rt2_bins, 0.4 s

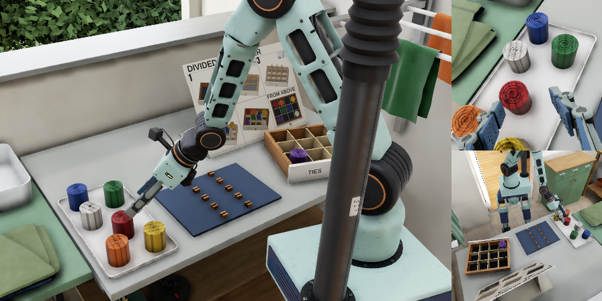R 415 359 103, 34 54 -77, 85 -53 0, 68. Base. Camera -555 484 816, 81 -29 -51, -33 -94 1

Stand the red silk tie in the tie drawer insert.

0 123 149 127 128 129 136 128 128 128 128
